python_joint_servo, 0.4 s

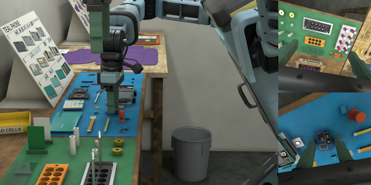R joints 128 22 -108 102 -86 75 -93, 480 -66 21, 0 -1 -100, 15 99 -1, 41. L joints 14 128 30 92 127 -97 20, 451 421 322, 0 0 -100, 0 100 0, 110. Torso joints 365. Base. Camera 346 1258 477, 4 -95 -29, -100 -4 0
right.servo_j([2.236, 0.380, -1.879, 1.775, -1.493, 1.302, -1.625])
right.gripper.move(0.041)
left.servo_j([0.239, 2.241, 0.529, 1.608, 2.220, -1.685, 0.353])
left.gripper.move(0.110)
torso.move(0.365)
base.move(0.000, 0.000, 0.000)

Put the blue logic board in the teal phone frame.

right.servo_j([2.229, 0.383, -1.881, 1.777, -1.499, 1.295, -1.625])
